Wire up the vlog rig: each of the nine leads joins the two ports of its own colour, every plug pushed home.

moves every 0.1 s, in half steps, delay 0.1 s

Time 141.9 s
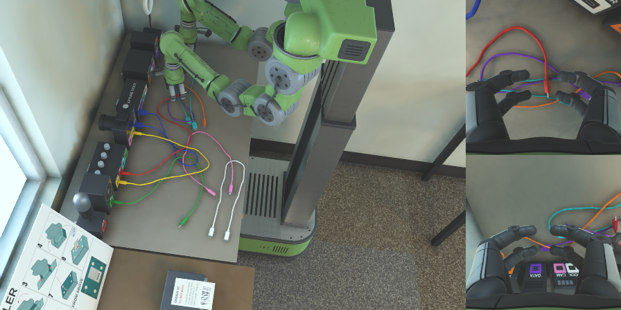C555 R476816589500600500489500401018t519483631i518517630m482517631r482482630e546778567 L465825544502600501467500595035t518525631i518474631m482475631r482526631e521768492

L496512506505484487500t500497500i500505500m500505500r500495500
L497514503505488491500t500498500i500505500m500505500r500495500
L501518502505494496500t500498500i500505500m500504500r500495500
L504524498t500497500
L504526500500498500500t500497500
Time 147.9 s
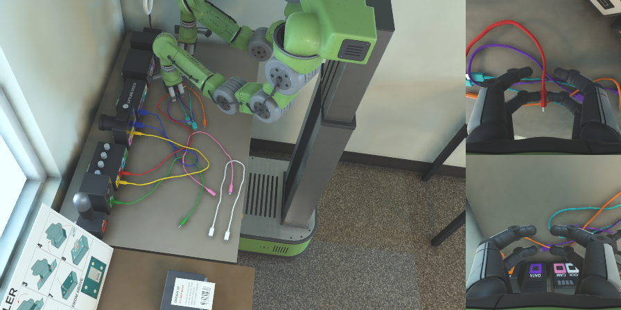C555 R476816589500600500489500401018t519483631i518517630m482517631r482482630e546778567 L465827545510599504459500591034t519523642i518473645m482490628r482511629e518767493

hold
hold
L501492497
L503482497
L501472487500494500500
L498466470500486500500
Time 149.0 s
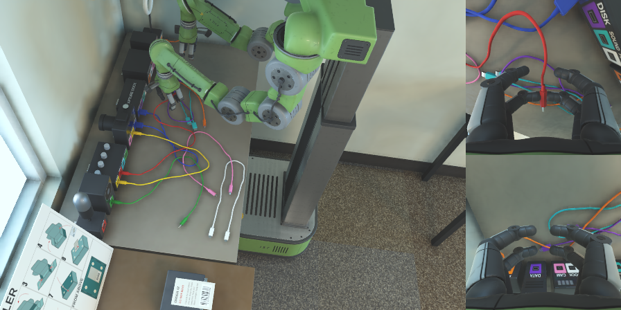C555 R476816589500600500489500401018t519483631i518517630m482517631r482482630e546778567 L462820527506600506434499575038t519523642i518469647m482490628r482511629e522770482

L480500362496432500500
L481500364496430500500
L481500364496430500500
L482500366496432500500
L482500368496432500500
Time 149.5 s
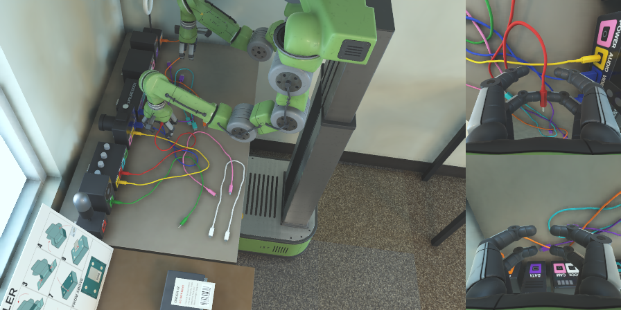C555 R476816589500600500489500401018t519483631i518517630m482517631r482482630e546778567 L456820489501600508402500518038t519523642i518469647m482490628r482511629e529774467

L482500368496432500500
L481498370496432500500
L480498371496432500500
L480500373495432498500
L480500373495432498500
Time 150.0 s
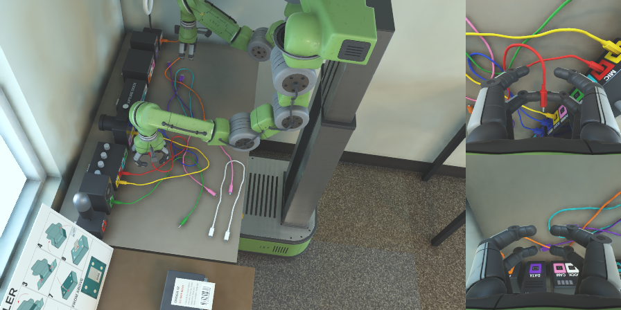C555 R476816589500600500489500401018t519483631i518517630m482517631r482482630e546778567 L450820456498600505409500459038t519523642i518469647m482490628r482511629e526775459

L479498376496432500500
L479498376497432499500
L478498378497432499500
L477496379497432497500
L476498383497434497500
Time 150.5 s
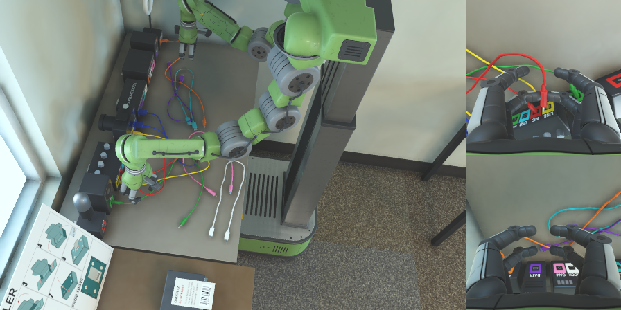C555 R476816589500600500489500401018t519483631i518517630m482517631r482482630e546778567 L445820428498600502443501418038t519523642i518469647m482490628r482511629e518773451

L477506390497440499500
L480516402497450499500
L485530432498468501500
L493540464498486501500
L498538486498496501500
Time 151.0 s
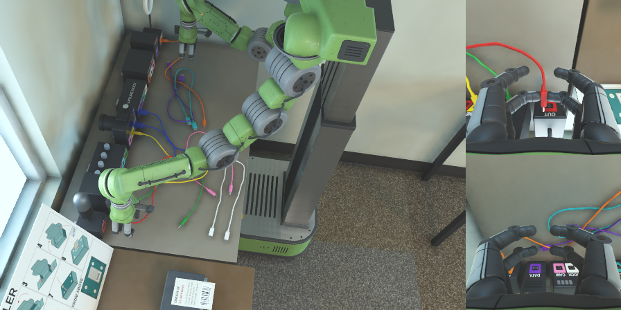C555 R476816589500600500489500401018t519483631i518517630m482517631r482482630e546778567 L439825401500600501488501401038t519523642i518469647m482490628r482511629e507767437

L499524494
L502510499
hold
hold
hold
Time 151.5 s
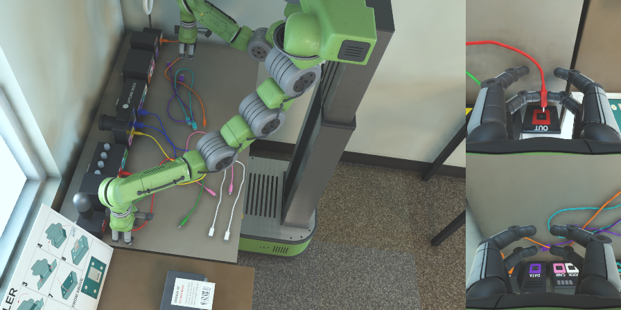C555 R476816589500600500489500401018t519483631i518517630m482517631r482482630e546778567 L439829399499600500489500401038t519523642i518469647m482490628r482511629e507767437

hold
L502498504
hold
hold
L503498501
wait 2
L502498505 B500502500
L504498514 B500505500
